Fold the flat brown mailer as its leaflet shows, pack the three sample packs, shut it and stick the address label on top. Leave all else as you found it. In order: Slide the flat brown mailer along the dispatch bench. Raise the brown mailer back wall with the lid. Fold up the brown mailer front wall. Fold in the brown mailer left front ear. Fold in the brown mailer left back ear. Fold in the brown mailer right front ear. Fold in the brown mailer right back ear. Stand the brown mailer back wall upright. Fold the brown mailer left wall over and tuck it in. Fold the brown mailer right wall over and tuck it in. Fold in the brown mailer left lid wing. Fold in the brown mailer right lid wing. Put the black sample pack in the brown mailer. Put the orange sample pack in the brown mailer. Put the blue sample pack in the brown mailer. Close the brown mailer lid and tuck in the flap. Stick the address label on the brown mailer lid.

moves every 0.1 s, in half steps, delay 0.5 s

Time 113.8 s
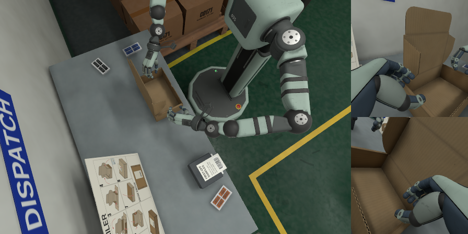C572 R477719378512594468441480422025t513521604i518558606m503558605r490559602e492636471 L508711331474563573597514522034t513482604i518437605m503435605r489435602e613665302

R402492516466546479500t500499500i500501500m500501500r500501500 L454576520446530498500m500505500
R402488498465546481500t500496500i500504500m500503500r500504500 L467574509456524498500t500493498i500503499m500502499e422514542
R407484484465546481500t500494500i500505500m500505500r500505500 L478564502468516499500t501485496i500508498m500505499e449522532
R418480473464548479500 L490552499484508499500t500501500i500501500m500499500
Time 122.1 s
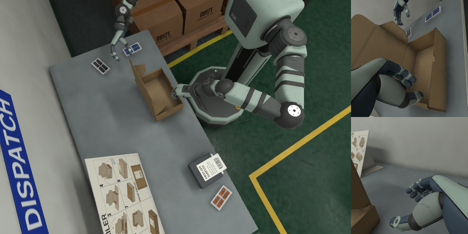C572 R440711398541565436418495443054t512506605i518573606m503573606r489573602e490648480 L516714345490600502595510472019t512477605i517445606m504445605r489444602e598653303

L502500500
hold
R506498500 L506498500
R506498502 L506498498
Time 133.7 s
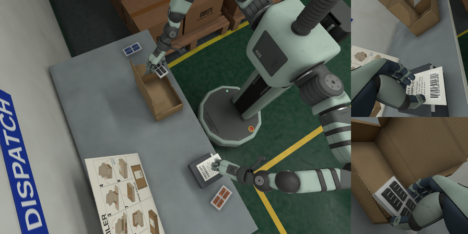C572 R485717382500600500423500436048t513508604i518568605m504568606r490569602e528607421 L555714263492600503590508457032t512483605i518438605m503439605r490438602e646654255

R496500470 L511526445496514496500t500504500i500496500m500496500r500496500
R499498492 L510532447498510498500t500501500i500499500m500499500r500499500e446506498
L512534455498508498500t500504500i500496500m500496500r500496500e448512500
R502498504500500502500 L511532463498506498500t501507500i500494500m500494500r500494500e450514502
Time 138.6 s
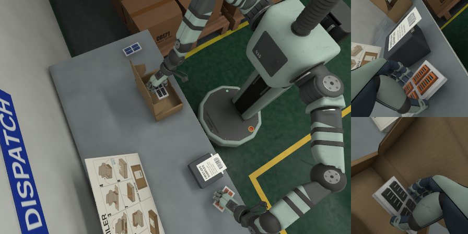C572 R486718356500600500413500451048t513508604i518568605m504568606r490569602e533609395 L561735232500600500576500435048t513492605i518432605m503432605r489432602e623657254

R502552504
R502536504 L502496504
R502524502
R502512502
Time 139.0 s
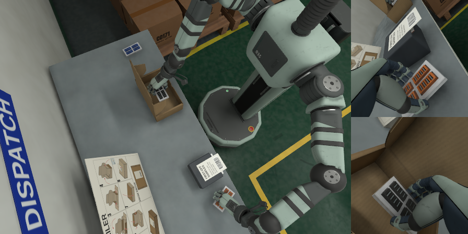C572 R486726356500600500413500451048t513508604i518568605m503568605r490569602e530616393 L561735232500600500576500435048t513492605i518432605m503432605r489432602e623657254

hold
hold
Rt501515499i500493500m500495500
R502496502t500505500i500498500m500498500r500499500
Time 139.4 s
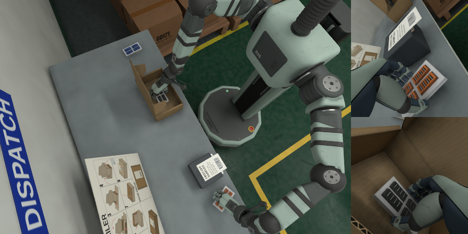C572 R486738356500600500413500451048t512508604i518568605m503568605r490569602e525625390 L561735232500600500576500435048t513492605i518432605m503432605r489432602e623657254

Rt500499500i500501500m500501500r500501500
R502496502
R500494502
R500492502t500499500i500501500m500501500r500502500
R502480502t500497500i500503500m500503500r500503500
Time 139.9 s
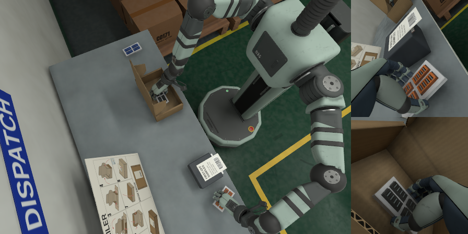C572 R486740356500600500413500451048t513508604i518568605m503569605r490569602e525627390 L561735232500600500576500435048t513492605i518432605m503432605r489432602e623657254

R502460502t500494500i500507500m500506500r500507500 Lt500480498m501506499
R500422500t500494500i500508500m500508500r500508500
R502394506500502500500t500496500
R510412549500522500500t500499500
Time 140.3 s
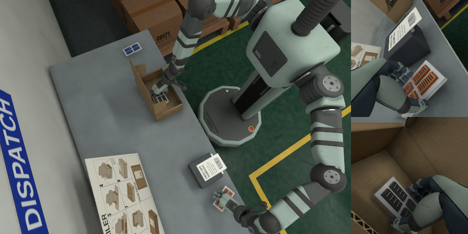C572 R486739356500600500413500451051t513506604i518570605m503570605r490570602e525626390 L561735232500600500576500435048t513492605i518432605m503432605r489432602e623657254

R514450595500542500500
R502478621500554500500
R486492627500558500500
R468502624500560500500 L500498502
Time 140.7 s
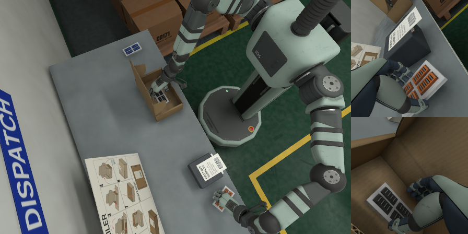C572 R486730356500600500413500451062t513501604i518576606m503576605r489576602e528618392 L560735232500600500576500435048t513493605i518432605m504432605r489432602e623657254

R452506619500560500500t500498500i500502500m500502500r500502500
R437508611500560500500t500497500i500503500m500503500r500503500
R427512606500562500500
R420516600502564500500
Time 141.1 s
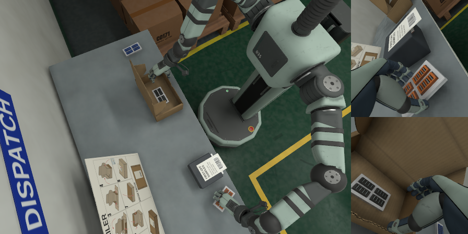C572 R487717372500600500403500476066t513500604i518579605m503579605r489579602e535606399 L561735232500600500576501435048t513493605i518432605m504432605r489432602e623657254

R412516593502564500500
R406518589500562500500
R407518583500560502500
R414516571502552502500
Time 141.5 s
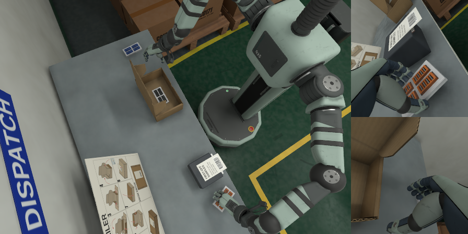C572 R477718398500600500402500521070t513498604i518581606m503580605r489581602e531608406 L561735232500600500576501435048t513493605i518432605m504432605r489432602e622657254

R427514554502540502500
R459506531500522502500
R487500509500508502500
hold
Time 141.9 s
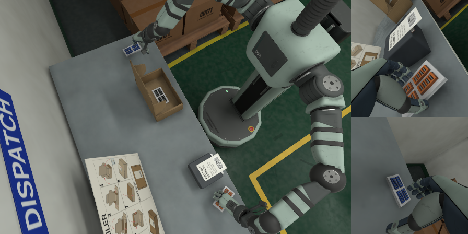C572 R458722418501600500423501564072t512497604i518582605m503581605r489582602e521619409 L561735232500600500576500435048t513493605i518432605m504432605r489432602e623657254

hold
hold
R502500502
R502512502
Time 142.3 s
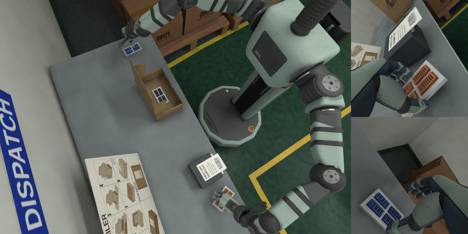C572 R443725430500600500446500584072t513497604i518582605m503581605r489582602e514635410 L560735232500600500576500435048t513493605i518432605m504432605r489432602e623657254

R504530502
R506548502
R506558502
R504552500t500504500i500497500m500497500r500497500
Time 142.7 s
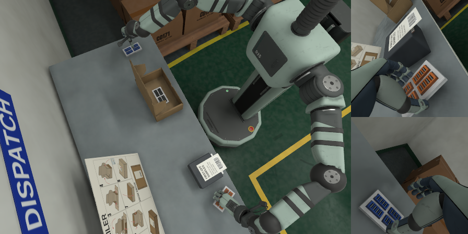C572 R443725430500600500447500585072t513497604i518582605m503581605r489582602e514636410 L561735232500600500576501435048t513493605i518432605m504432605r489432602e623657254

R502536500t500504501i499499500m500499500
R502518502t500509501i499496501m500498500r500495500
Rt500502500i500498500m500498500r500498500
R502502502t500504500i500495500m500494500r500495500
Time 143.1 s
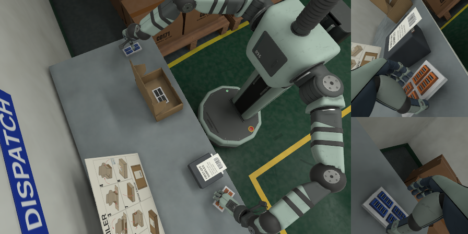C572 R443731430500600500447500585072t512497604i518582605m503581605r489582602e513640410 L561735232500600500576500435048t513493605i518432605m504432605r489432602e623657254

Rt500505499i500493499m500491500r500493500
R502502502t500509500i500491500m500490500
R502502502t500499500i500501500m500499500r500496500
R502502502t500506500i500497500m500498500r500495500
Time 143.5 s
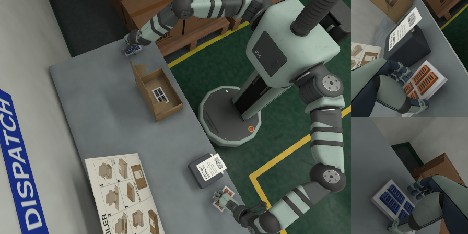C572 R443740430500600500447500585066t513501605i517580606m503580605r490579602e512647409 L561735232500600500576500435048t513493605i518432605m504432605r489432602e623657254

Rt501514498i500493499m500496499
R502502502t501519497i500490499m500494499r500497500
Rt501517498r500497500
Rt500519497i500489499m500492499
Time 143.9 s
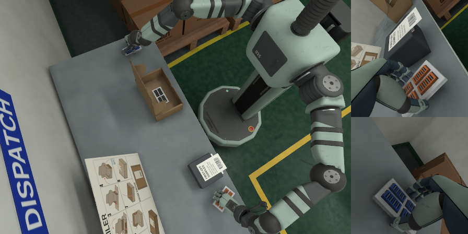C572 R443740430500600500447500585051t513507605i517572605m503571605r490572602e512647409 L561735232500600500576500435048t513493605i518432605m504432605r489432602e623657254

R502502502
hold
hold
R500484504
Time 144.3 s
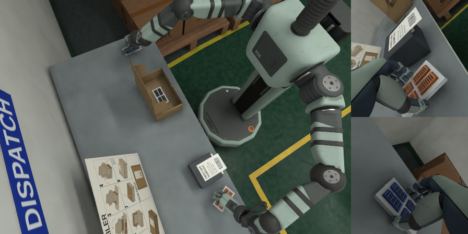C572 R443741430500600500447500585048t513509604i517570605m503570605r489570602e512648409 L561735232500600500576500435048t513493605i518432605m504432605r489432602e623657254

R502464502
R521450490500490500500
R546446472500476500500
R568454453500458500500
R579464442500444498500
R584466435498438498500
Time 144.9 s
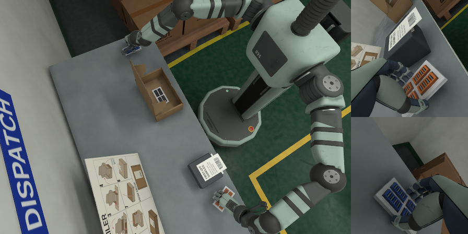C572 R443740430500600500446500584048t513509604i518570605m503570605r489570602e512647409 L561735232500600500576500435048t513493605i518432605m504432605r489432602e623657254

R584464429498438498500
R581466422500440500500
R575470418500442500500
R568476409498444498500 Lt500480497i499512498r501503500
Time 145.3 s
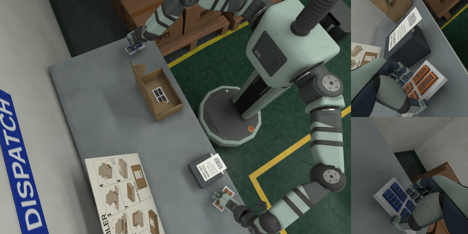C572 R451730424500600500432499574048t513509604i518570605m503570605r489570602e516630409 L561735232500600500576500435048t513493605i518432605m504432605r489432602e623657254

R560482401498444498500
R549492396500444498500
R537500393500446498500
R525504388498450500500
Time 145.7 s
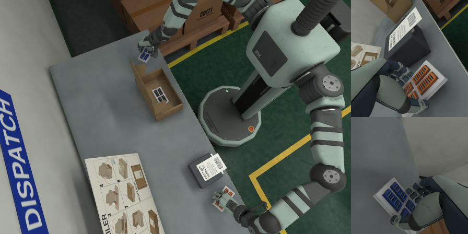C572 R469722408499600501406499535048t513509604i518570605m503570605r489570602e526613408 L561735232500600500576500435048t513493605i518432605m504432605r489432602e623657254

R515504389498452500500
R508498402498458500500
R500494422498468500500
R499494458500482500500
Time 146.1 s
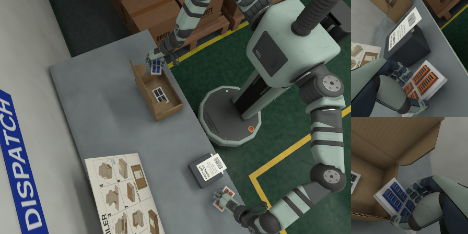C572 R482718386500600501400500493048t513509604i518570605m503570605r489570602e533606403 L561735232500600500576501435048t513493605i518433605m504432605r490432602e623657254

R501496488t499520497m501493499r501496500
R500498502498500500500
hold
R500504504
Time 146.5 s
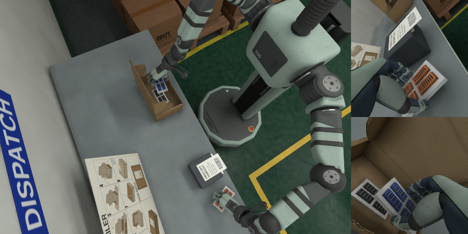C572 R486719362500600500409500458048t513509604i518570605m503570605r489570602e534608396 L561735232500600500576500435048t513493605i518433605m504432605r490432602e623657254

R502526504
R502552502
R502566502
R502566504
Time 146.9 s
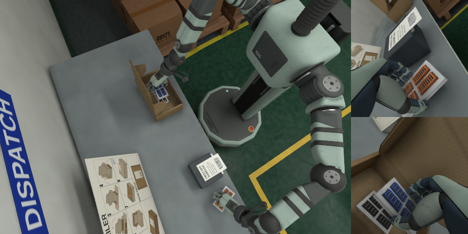C572 R486718356500600500413500451048t513509604i518570605m504570605r490569602e534609395 L561735232500600500576500435048t513493605i518433605m504432605r490432602e623657254

R502552504
R502534502 Lt501480498i500511499m499505499
R502514502
hold
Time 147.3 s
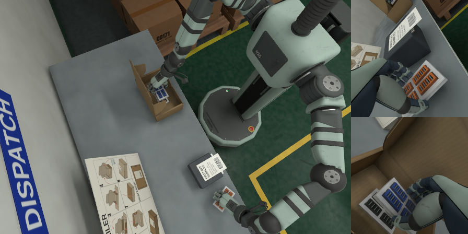C572 R486724356500600500413500451048t513509604i518570605m504570605r490570602e531614393 L561735232500600500576501435048t513493605i518433605m504432605r490432602e623657254

hold
hold
Rt500515498i500492499m500495499r500497500 L493470511498498500500
R500498502t500505500i500497500m500498500r500499500 L482442523500494500500
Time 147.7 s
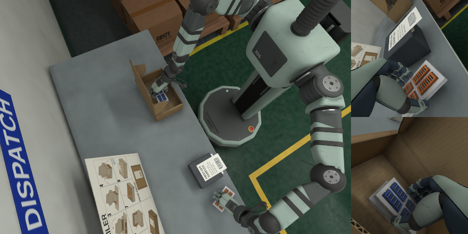C572 R486736356500600500413500451048t513509604i518570605m504570605r490570602e527623390 L561735232500600500576500435048t513493605i518433605m503432605r490432602e623657254

R502496502t500499500i500501500m500501500r500501500 L469424538500490500500
R502496502500500500500 L460424553500490500500e512484497
R500496502 L446438570500492500500
R500490502t500501500i500501500m500501500r500501500 L437462579500492498500
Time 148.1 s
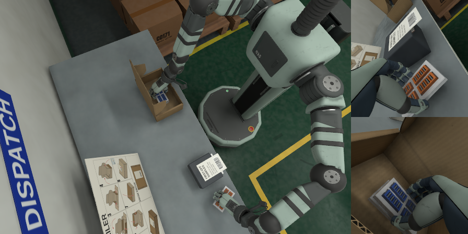C572 R486736356500600500413500451048t513509604i518570605m504570605r490570602e526623390 L561735232500600500576500435048t513493605i518432605m503432605r490432602e623657254

R500464502t500498500i500503500m500503500r500503500 L429478587500490500500
R502434504t500493500i500507500m500506500r500506500 L431486589500490500500
R515404509t500492500i500507500m500507500r500507500 L435488589500488500500
R535390519t500495500 L437490587500486502500e455508508
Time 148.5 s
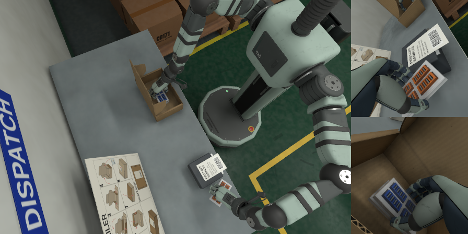C572 R486736356500600500413500451051t513507604i518571605m504571605r490571602e527623390 L553720241499600500580500440048t513493605i518432605m503432605r490432602e627652254

R552404528r500503500 L447492578500486502500e457514509
R560432531 L459494561502488500500e461510507
R539464519 L475498536e474502504
R513490507
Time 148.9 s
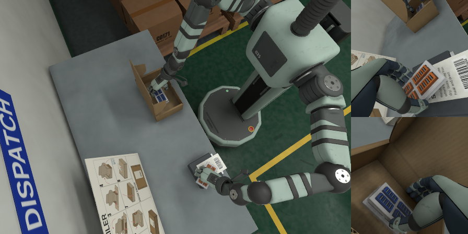C572 R486726356500600500413500451060t513503605i518576605m504575605r490575602e529617392 L537716259501600500584499446048t513493605i518432605m503432605r490432602e623651255

hold
hold
L502496502498500502500
hold
